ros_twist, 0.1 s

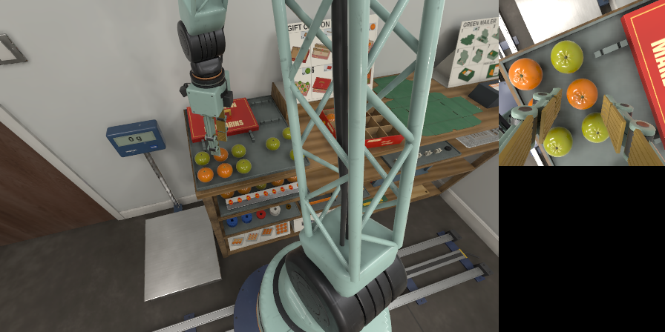R 551 -8 98, 0 0 -100, 70 -71 0, 62. Camera 44 171 640, 53 -32 -79, -52 -86 0

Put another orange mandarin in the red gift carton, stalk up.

twist: {linear: {x: 0.000, y: 0.001, z: -0.070}, angular: {x: 0.00, y: 0.00, z: 0.00}}
gripper: {position: 0.062}
